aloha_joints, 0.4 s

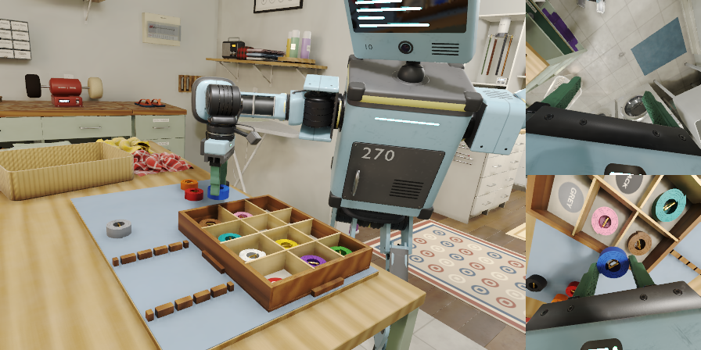R joints 98 84 -68 113 -89 97 -64, 402 -461 992, 0 0 -100, 100 4 0, 53. L joints 9 135 32 100 -46 92 -150, 418 345 1223, 0 0 -100, 0 100 0, 110. Torso joints 433. Base. Camera 1200 -236 1278, -95 -14 -29, -17 98 8
[0.165, 2.352, 0.560, 1.747, -0.797, 1.606, -2.625, 1.00, 1.717, 1.463, -1.181, 1.967, -1.553, 1.698, -1.109, 0.48, 0.433, 0.000, 0.000, 0.000]

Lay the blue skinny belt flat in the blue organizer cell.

[0.166, 2.352, 0.561, 1.746, -0.796, 1.607, -2.625, 1.00, 1.809, 1.262, -1.258, 2.149, -1.534, 1.721, -0.726, 0.40, 0.433, 0.000, 0.000, 0.000]
